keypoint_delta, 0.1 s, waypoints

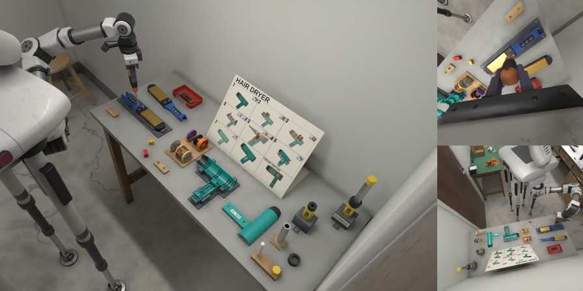R -294 807 1064, 0 100 0, -33 0 95, 31. Base. Camera 1021, 5 75 66, 100 -7 0

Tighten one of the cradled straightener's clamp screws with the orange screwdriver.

R500498499523500535478500466 B500500500
